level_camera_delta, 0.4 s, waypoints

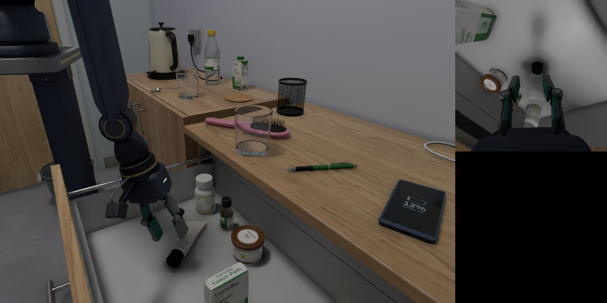R -115 378 450, 28 96 -2, -94 28 19, 43. Camera 1069, 0 42 91, 100 0 0

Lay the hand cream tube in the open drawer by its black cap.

R487409500500500500539
